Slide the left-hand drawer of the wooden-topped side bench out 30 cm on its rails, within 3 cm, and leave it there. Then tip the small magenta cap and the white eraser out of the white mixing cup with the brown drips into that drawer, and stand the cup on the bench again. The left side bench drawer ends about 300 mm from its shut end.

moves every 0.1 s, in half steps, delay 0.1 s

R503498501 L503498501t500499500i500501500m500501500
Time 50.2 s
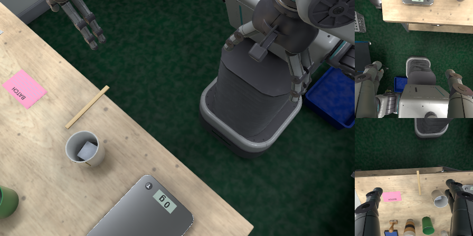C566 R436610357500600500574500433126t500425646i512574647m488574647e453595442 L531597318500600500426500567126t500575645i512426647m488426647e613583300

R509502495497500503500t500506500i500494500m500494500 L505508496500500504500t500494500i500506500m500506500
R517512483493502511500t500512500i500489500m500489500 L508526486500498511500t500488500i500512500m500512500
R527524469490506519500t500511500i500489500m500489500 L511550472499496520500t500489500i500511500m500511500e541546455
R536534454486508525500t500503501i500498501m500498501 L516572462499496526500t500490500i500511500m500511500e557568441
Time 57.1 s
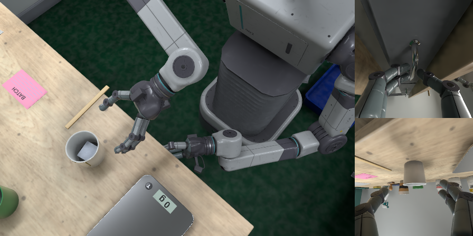C566 R454648310424552461545500411106t500438646i512561647m488561647e453603417 L474698308402487483513401502015t500515644i512484646m488484646e622727332

L482494496t500498501i500503501m500503501
Lt500496500i500505500m500505500
Lt500495500i500505500m500505500
Lt500495500i500505500m500505500
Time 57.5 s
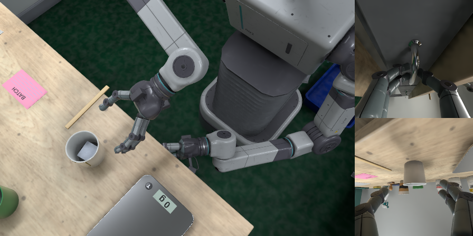C566 R454648310424552461545500411106t500438646i512561647m488561647e453603417 L471698308402487483513401502007t500512645i512488647m488487647e619727332

Lt500495500i500505500m500501500
Lt500495500i500505500m500500499
Li500506500
Lt500490495i500508496m500511496
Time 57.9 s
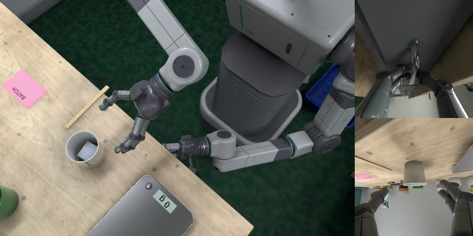C566 R454648310424552461545500411106t500438646i512561647m488561647e453603417 L471698307402487483513401502000t500506646i512493647m488487647e619727332

Lt500485490i500511493m500517493
Lt500489493i500507495m500514495
L503496503t500487493i500508496m500515494
Lt500485492i500509496m500516493
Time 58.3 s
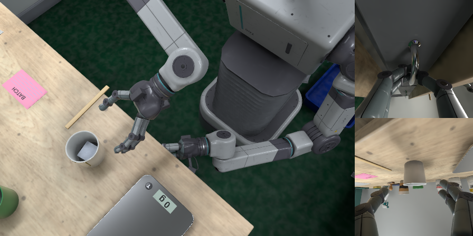C566 R453648310424552461545500411106t500438646i512561647m488561647e453603417 L471698307402487482513401502000t500504644i512497644m488490646e618727333

L507496506t500481488i500513493m500520490
L509496507t500479486i500515492m500522489
L514496514500502500500t500477484i500516490m500524487
L522496524
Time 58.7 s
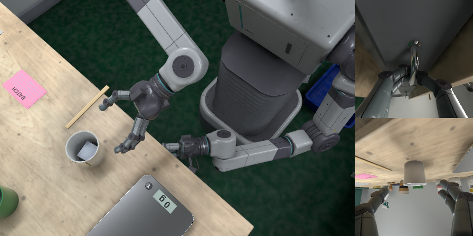C566 R453648310424552461545500411106t500438646i512561647m488561647e453603417 L471697308402487482513401502000t500503643i512499643m488490646e619727334

L534496534500504500500t500477485i500516491m500524487
R503494503 L542496544501506502500
L549498550501506502500
L554498559501506502500t500479485m500519490
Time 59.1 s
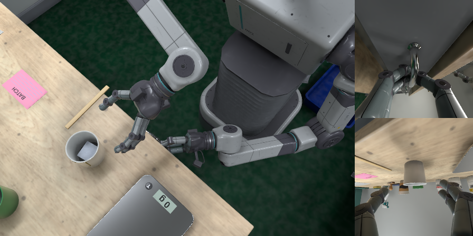C566 R454648311424552461545500411106t500438646i512561647m488561647e453603417 L477697314402487485513401502000t500500642i512499644m488495644e623728337

L558496564500506500500
L564496570500508500500
L565496572500508500500
L565498572501508502500
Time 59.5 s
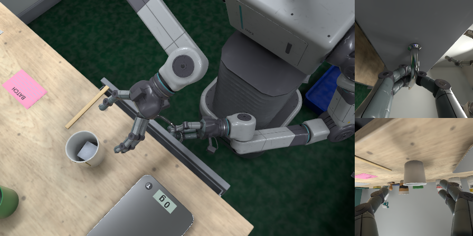C566 R453648310424552461545500411106t500438646i512561647m488561647e453603417 L491697329401487490513401502000t500500642i512499643m488496645e640727345

L565498572501508502500t500479486
L568496573500508500500
L565496572500508500500
L565496572501508502500
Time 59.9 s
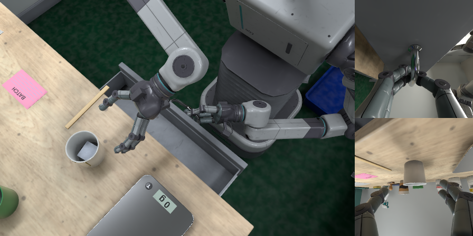C566 R453648310424552461545500411106t500438646i512561647m488561647e453603417 L502697342401487494513401501000t500499641i512499644m488496645e651723345

L562498569501508502500i500517491m500519489
L557498562500508500500
L550496554500508500500
L543496546e530474483
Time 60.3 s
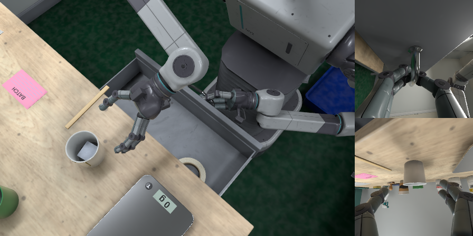C566 R454648310424552461545500411106t500438646i512561647m488561647e453603417 L515697357401487499513401500000t500499641i512499644m488496645e665714339

L533498537501504502500e523480487
L525498527e515486488
L517498517
L508498510500502500500
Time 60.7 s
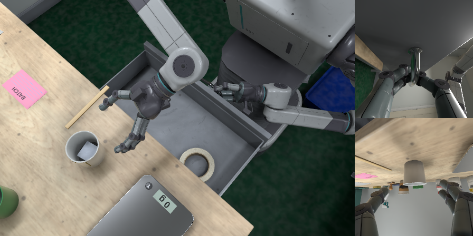C566 R454648310424552461545500411106t500438646i512561647m488561647e453603417 L520697363401487501513401500000t500499641i512499644m488496645e669711339

hold
hold
R485508493t500501500i500499500m500499500 Li500516491m500519490
R466520483t500504500 Lt500490493i500507495m500510494
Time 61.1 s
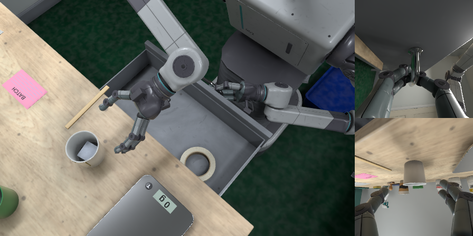C566 R453648310424552461545500411106t500438646i512561647m488561647e453603417 L521697363401487501513401500000t500499641i512499644m488496645e669710338

R446532475t500501500 Lt500510501i500490501m500493500
R438536470t500504500i500498500m500498500e490526489 Lt500523504i500481503m500482502
R443534472t500501500i500499500m500499500e491524488 Lt500524504i500479503m500481502
R453528477t500503500i500496500m500496500e495520487 Lt500518503
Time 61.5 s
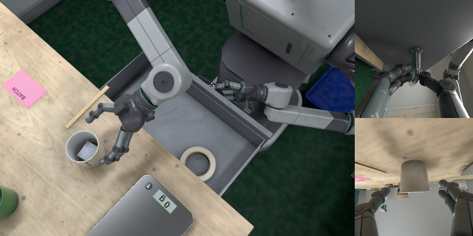C566 R442655304424552462545500411101t500441646i512560647m488560647e451607415 L521697363401487501513401499008t500512644i512488645m488486646e669710338

R464522483t500502500 Li500490501
R472516487i500496500m500496500 Li500492501
R483508494t500510501i500492501m500492501 Li500493501
Rt500499500i500499500m500499500 Li500493501
